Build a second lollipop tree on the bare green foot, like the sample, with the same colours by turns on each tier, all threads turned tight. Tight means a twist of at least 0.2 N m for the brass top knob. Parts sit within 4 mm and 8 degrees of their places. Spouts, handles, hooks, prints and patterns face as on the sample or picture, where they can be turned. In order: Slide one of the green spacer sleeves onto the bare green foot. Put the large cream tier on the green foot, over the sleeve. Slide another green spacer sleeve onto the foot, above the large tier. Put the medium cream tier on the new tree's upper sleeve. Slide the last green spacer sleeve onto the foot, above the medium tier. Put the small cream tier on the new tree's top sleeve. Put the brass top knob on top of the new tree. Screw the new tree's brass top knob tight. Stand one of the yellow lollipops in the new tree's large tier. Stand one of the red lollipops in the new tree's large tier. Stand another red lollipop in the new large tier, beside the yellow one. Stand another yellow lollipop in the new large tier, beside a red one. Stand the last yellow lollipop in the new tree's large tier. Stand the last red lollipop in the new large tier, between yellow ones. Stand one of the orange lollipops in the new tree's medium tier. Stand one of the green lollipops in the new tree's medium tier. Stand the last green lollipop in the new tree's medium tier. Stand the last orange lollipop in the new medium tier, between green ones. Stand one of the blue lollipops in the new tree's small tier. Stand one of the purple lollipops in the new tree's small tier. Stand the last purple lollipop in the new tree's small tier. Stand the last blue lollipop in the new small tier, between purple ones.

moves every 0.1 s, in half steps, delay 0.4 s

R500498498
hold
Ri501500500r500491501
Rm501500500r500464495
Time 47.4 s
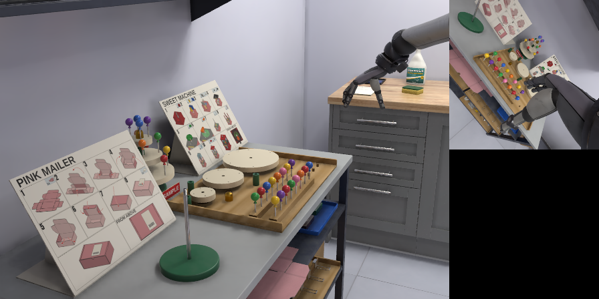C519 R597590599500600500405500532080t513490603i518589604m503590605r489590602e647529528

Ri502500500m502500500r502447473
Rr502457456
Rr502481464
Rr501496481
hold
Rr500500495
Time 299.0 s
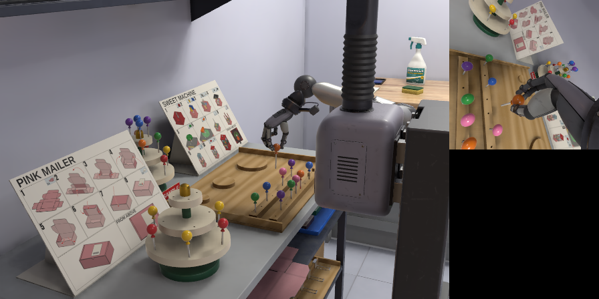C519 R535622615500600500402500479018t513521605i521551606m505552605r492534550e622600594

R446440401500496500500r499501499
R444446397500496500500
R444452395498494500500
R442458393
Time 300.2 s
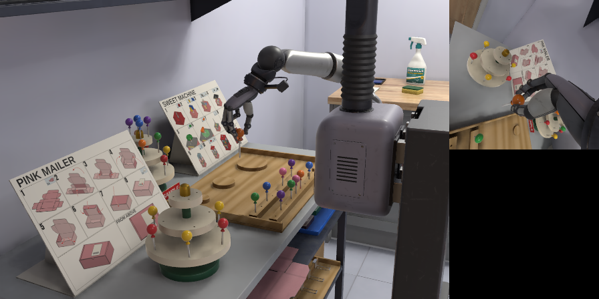C519 R505595560501600501404501471017t512522605i521551606m505552605r491536547e590568608

R440496387500496500500e391448442
R440496387500496502500e397454432
R442502389500494502500e403464426
R444514395t504522493r500501500e409476426
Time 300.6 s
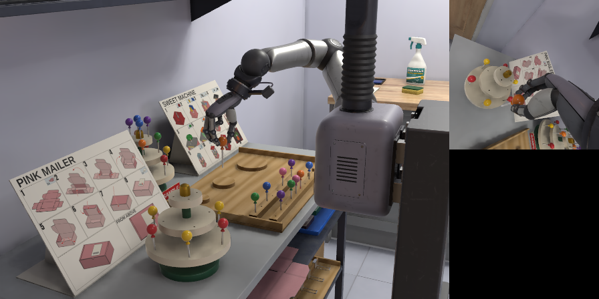C519 R494594540500600500405501468017t512522605i521551606m505552605r491536547e571554603

R456540417500496500500
R471564445
R485570472
R496558490
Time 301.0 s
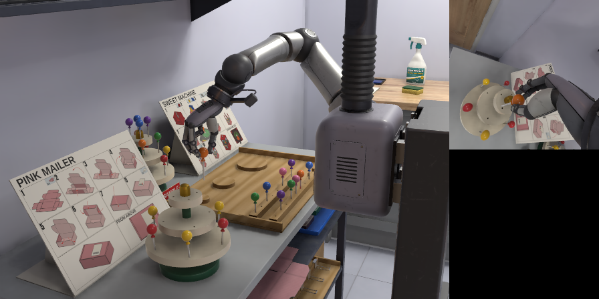C519 R483594520500600501406500465017t512522605i521551606m505552605r491536547e551545591

R500534496
R502516498
hold
hold
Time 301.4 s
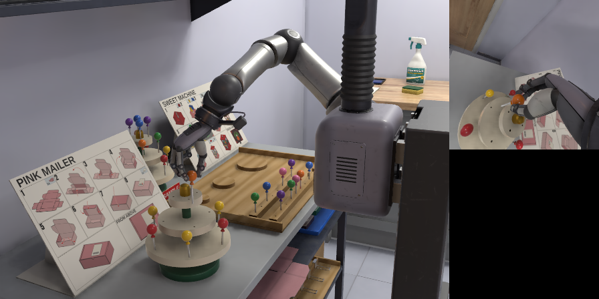C519 R478605511501600501407501464017t513522605i521552606m505552605r491537547e539545582

Rm500492497
hold
hold
hold
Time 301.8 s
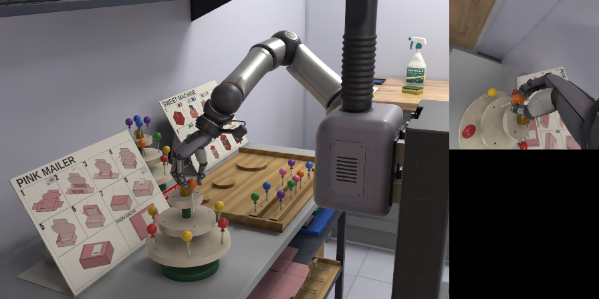C519 R478608510500600500407500464017t513522605i521552606m505552605r491537547e538545581

R502498498
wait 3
R500514496502500498500
R498530494502500496500e482514494
R496540494502500496500i496486495
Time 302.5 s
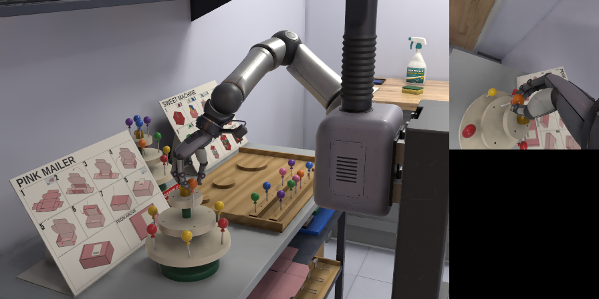C519 R478608511500600500407500464017t513522605i521552606m505552605r491537547e538545581

R496540494
R500530496
R502520498
hold
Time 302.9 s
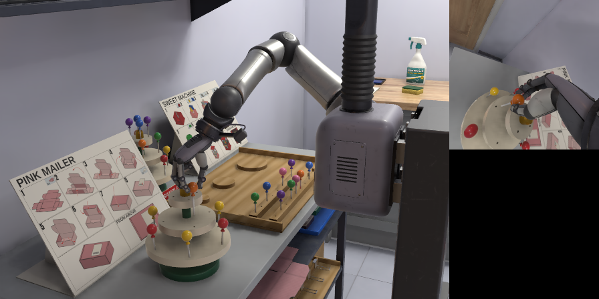C519 R478611510502600501407502464017t513522605i521552606m505552605r491537547e537546581

R500504498
hold
hold
Rt501522492m500493497
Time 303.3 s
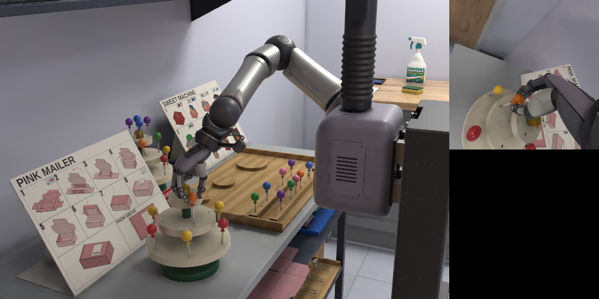C519 R478617510502600501407503464018t514522605i519552606m505552605r491537547e534548580

hold
R502500498
R502502496
R500506496
R500508498
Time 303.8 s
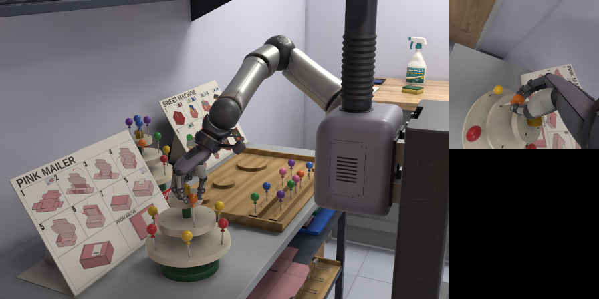C519 R478617510502600501407503464018t514522605i519552606m505552605r491537547e534548580

R500508498
hold
hold
hold
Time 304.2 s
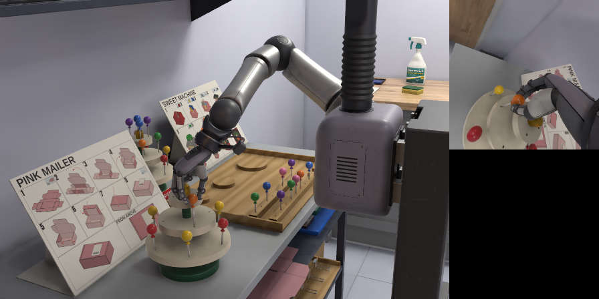C519 R478617510502600501407503464018t513522604i519552606m505552605r491537547e534548580

hold
R500506500
R500514500
R500516500
R500510498
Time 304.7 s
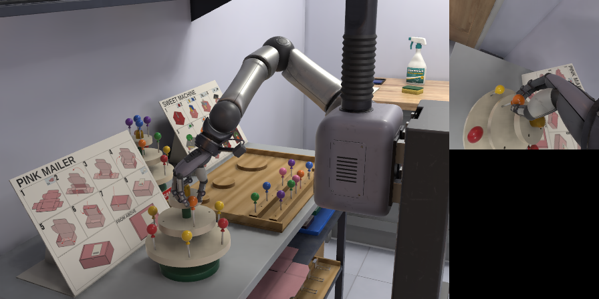C519 R478619509502600501407503464018t513522604i519552606m505552605r491537547e534549580

hold
hold
hold
Rt501517495i499489496m500494498
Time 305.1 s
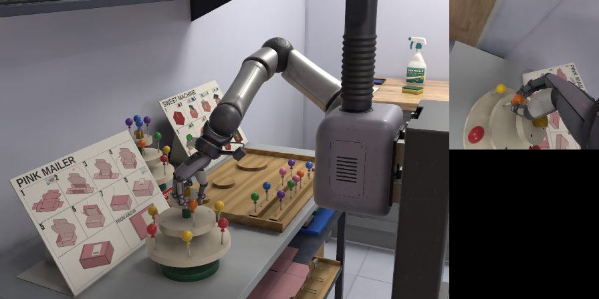C519 R478621510502600501407503464018t513522604i519552606m505552605r491537547e533549579

R500498500t500506499i500496499m500498499
Rt500499500i500501500m500501500
R500492500t500498500i499502500m500502500
R502474498t500497500i499503500m500503500
R502452500500498500500t500496500i499504500m500504500e516488508
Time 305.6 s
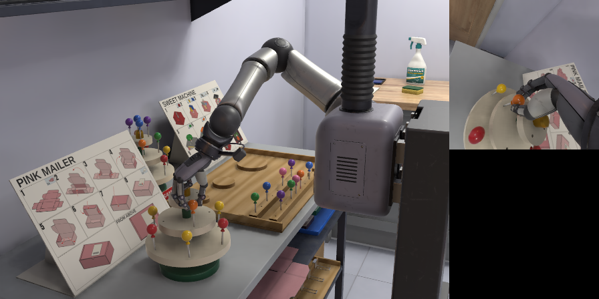C519 R478621510502600501407503464018t513522604i519552606m505552605r491537547e533550579

R512438518500490500500t500492500i500512499m500510500r500499503e535490527
R525434542500482500500t500495500i501510499r501497505e555498551
R541442569500476500500t500498500i501506499r501498505e577510573
R552454589500476500500r500499505e592526584
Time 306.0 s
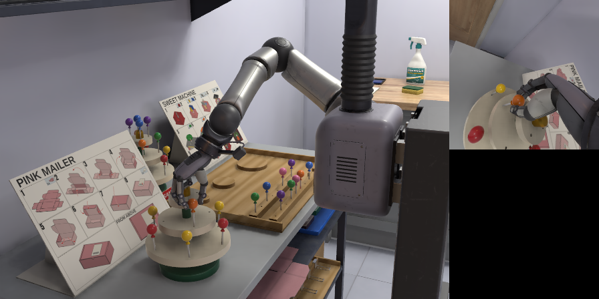C519 R478619510502600501407503464023t512519605i519555606m505555605r491537547e533549580

R558472601500476500500r500500504
R560488605500476500500
R560510603500472500500
R558530601500470500500
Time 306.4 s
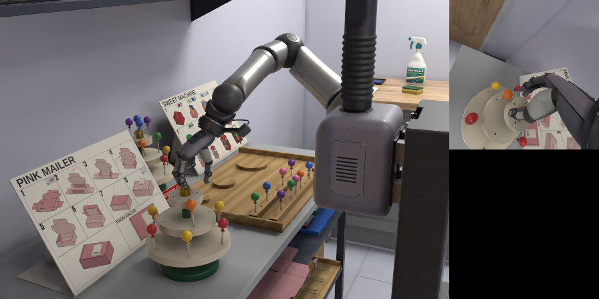C519 R481608516502600502410503456039t512513605i519565605m505564605r492534551e542548587

R554548597500470500500
R552558593500472500500
R550564589500474500500
R550568589500474500500
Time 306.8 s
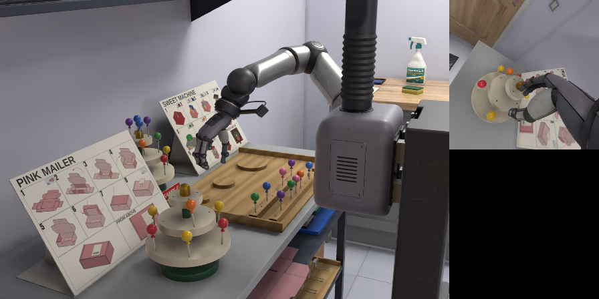C519 R492605535501600501418502443038t512514605i520565605m505565605r492534555e562557602

R550568589500474500500
R550568589500474500500
R550566587500474500500
R548566585502474500500
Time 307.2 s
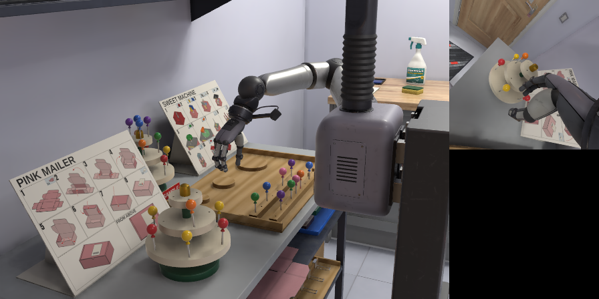C519 R500614551501600501428501430038t512514605i520565605m505565605r492534555e579570609

R539564569502478502500
R529562551502484500500
R517556530500490500500
R508548514
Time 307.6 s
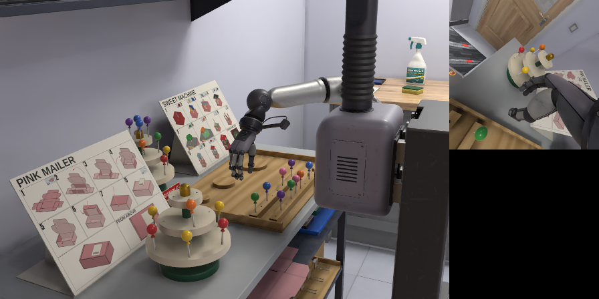C519 R511628569500600500442500419038t512514605i520565605m505565605r492534555e593580609

R502532504
R500514500502500500500
hold
hold
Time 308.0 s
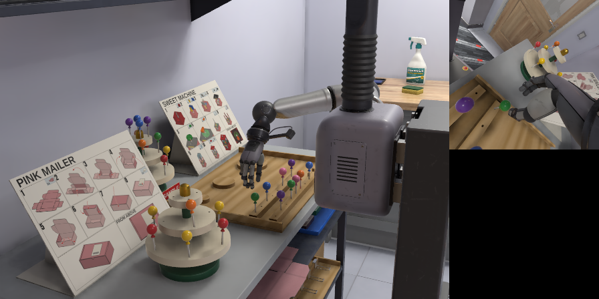C519 R517639580500600500451500413038t512514605i520565605m505565605r492534555e598584608

hold
R498520496t500505500i500496500m500495500
R498540496
R498536496t500506500i500496500m500495500
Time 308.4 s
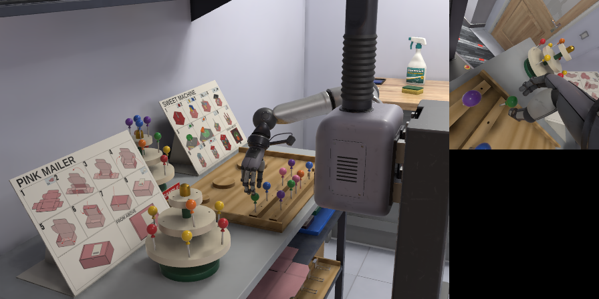C519 R517643581500600500452500412038t512514605i520565605m505565605r492534555e598584608

R500518498t500505500i500496500m500494500
R500504498t500505500i500496500m500495500
Rt500505500i500496500m500494500
Rt500505500i500496500m500494500
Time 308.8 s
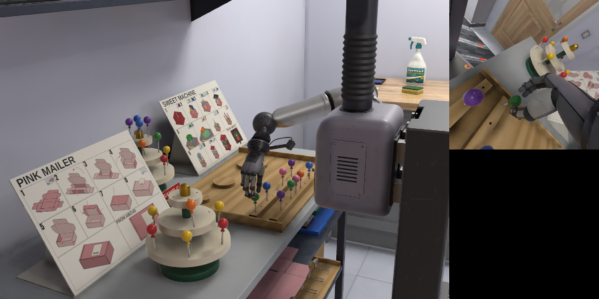C519 R517648581500600500452500412031t512518605i520562605m505561605r492534555e597584608

Rt500500499i500496500m500499499
Rt500500499i500495500
R500496498t501508498i500499499m500496498
R500476498t501517496i500497499m500492498r500500498
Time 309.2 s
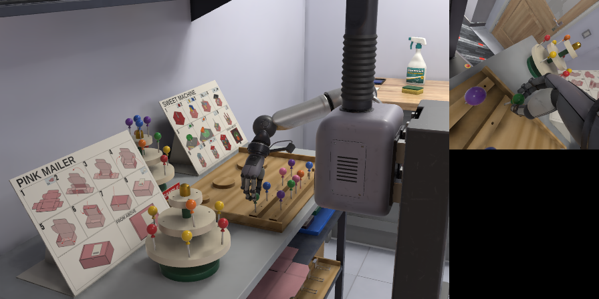C519 R517649581500600500452500412021t513522605i520557605m505555606r492534555e596585609

R500454498t502518495i499496498m500492497
R500434498500502500500t501516496i499494498m500491497r500500498
R498420498500506500500i499493498r500500498
R494406496500522500500r500500498
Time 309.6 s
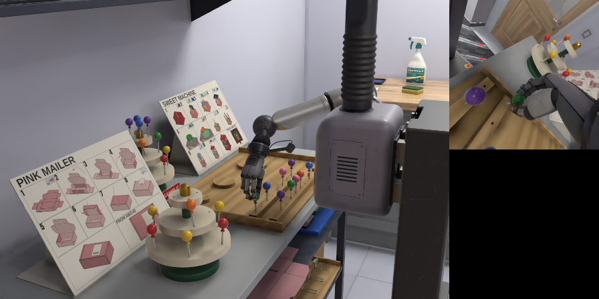C519 R517649581500600500452500412020t513522604i520555605m505554605r492534555e596585609

R486400494500540500500t501516495r500500498
R466414487500554500500m499490496r500500498
R440432479500558500500r500500498
R411450472500560500500t501517495i499493498r500500498e440470515
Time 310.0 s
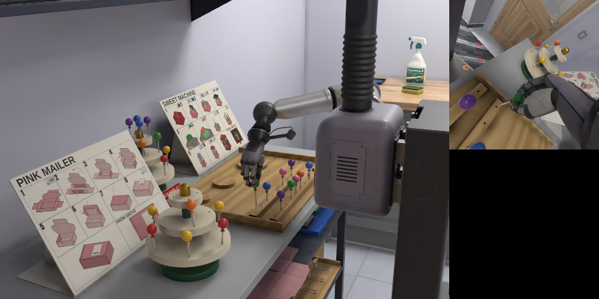C519 R517637581500600500449500414018t513524605i520556605m505554606r492534552e599584608

R395458466498562500500r500500498
R391462456498562500500t501519494i499491498m500489496r500501498
R393460448500562502500t501520493m500488495
R403460440500560502500r500501499
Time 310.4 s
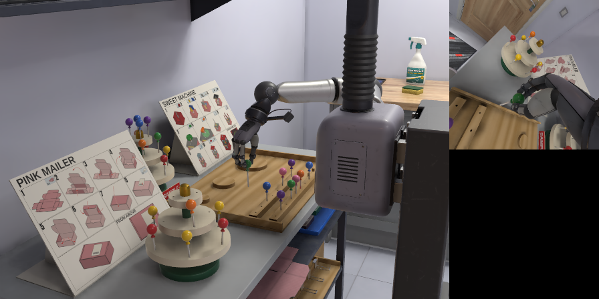C519 R512623579500600501428500431018t513524605i520556605m505554605r492534550e599582608

R417462432500560502500i498491497r500501499
R431464425500560502500e395438470
R440462417500562502500e393438458
R446462407498562502500e389436442
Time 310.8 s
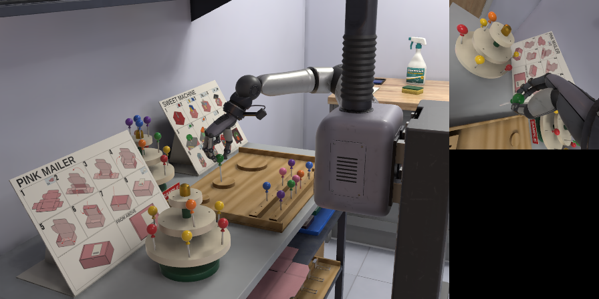C519 R491615571501600500405501467017t513524605i521555605m505553606r492535548e583573610

R448460399498564502500e387432422
R450460393500564502500e386432404
R450458391500564500500e390440388
R452458393500562500500e400448376
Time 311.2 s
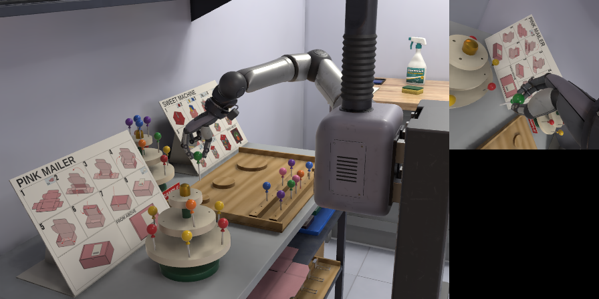C519 R478608558500600501400500504017t513524605i520555605m505553606r492536547e563561605

R452462395500562502500e412460370
R460472407500560502500e426474373
R469488423500556502500e440490387
R475520440500538502500e452510417
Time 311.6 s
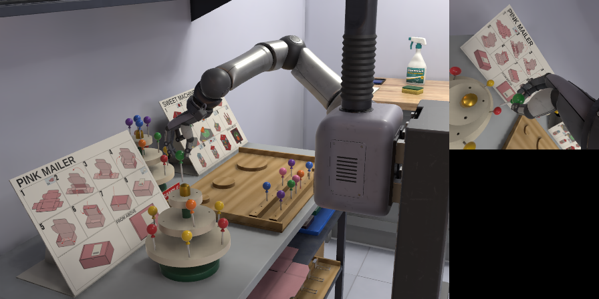C519 R469601539500600500410500543017t513524605i520555605m505553606r492536547e542549589

R481550454
R488562474
R496556488
R500536496
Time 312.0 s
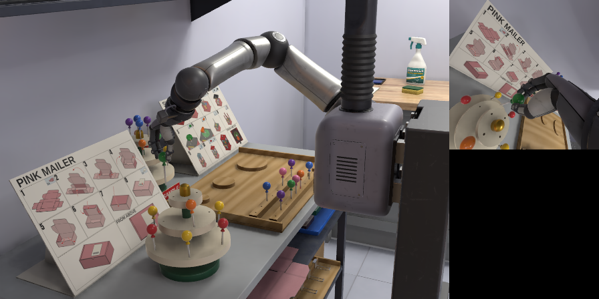C519 R461597523500600500431500573017t513524605i520555605m505553606r492536547e528544566

hold
hold
hold
R500514500502500496500
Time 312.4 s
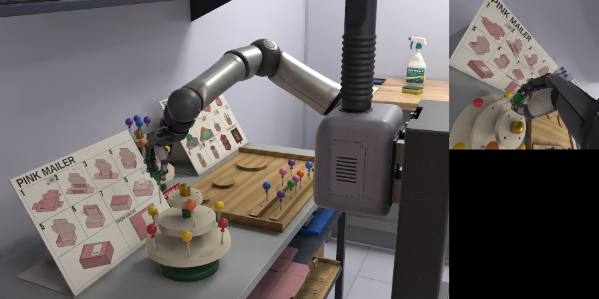C519 R459607519500600500434499575017t513524605i520555605m505553606r492536547e523548559

R498528502504500492500
R498538500
R498538500e486522498
R500530500
R502520500
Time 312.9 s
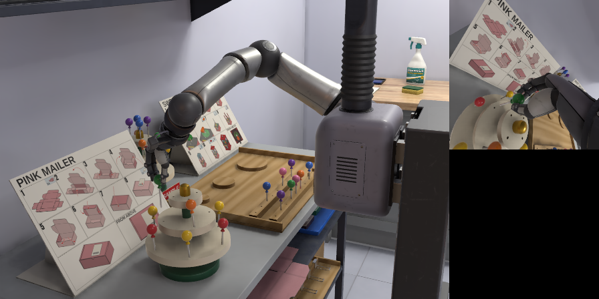C519 R459609519500600501434499575017t513524605i520555605m505553606r492536547e522549558

R502510500
hold
hold
hold
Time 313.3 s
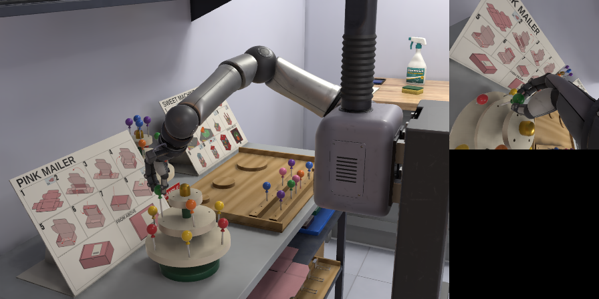C519 R459615519503600502434500575017t513524605i520555605m505553606r492536547e520552558

R502500498
R502502498
R502506498
R500510498t500520493m500488494
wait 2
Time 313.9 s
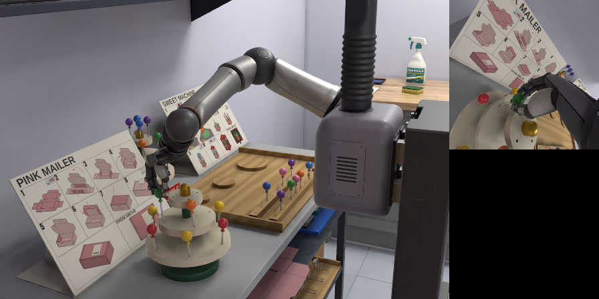C519 R459617519503600502434500575017t513524605i520555605m505553606r492536547e519553558

hold
hold
R502508500
R502514500
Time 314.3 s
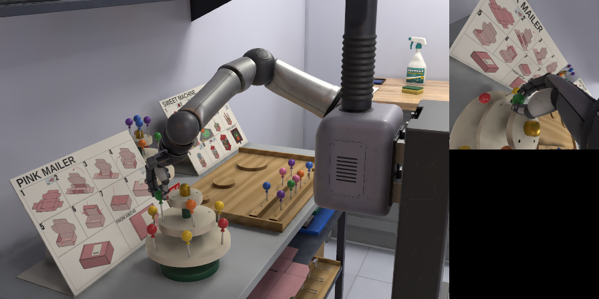C519 R459618519503600502434500575017t513524605i520555605m505553605r492536547e519553557

R502516500
R502510498
hold
hold
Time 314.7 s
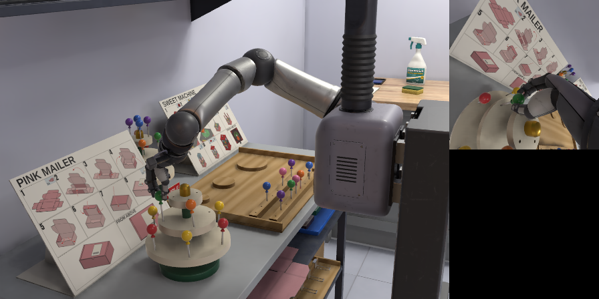C519 R459619519503600502434500575017t512524605i520555605m505553605r492536547e519553557

hold
R500502500
hold
Rt501515495i499494498m500491496
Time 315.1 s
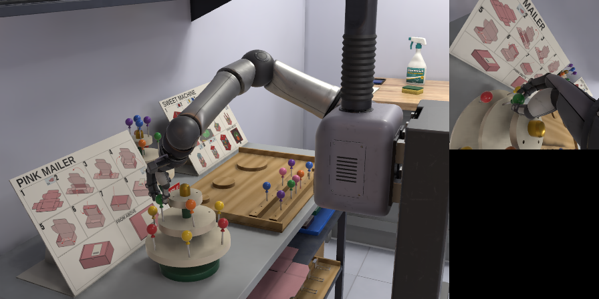C519 R459621519503600502434500575017t512524605i520555605m505553605r492536547e519554557

R500500500t500505499i500498500m500497499
R500498500t500499500i500501500m500501500
Rt500498500i500502500m500502500
R500494498t500497500i500504500m500503500
R502474498t500497500i500504500m500504500
R502448498500494498500t500493500i500508500m500509500r500499504e512482508
R502420500500478498500i500505500r500498505e524472524
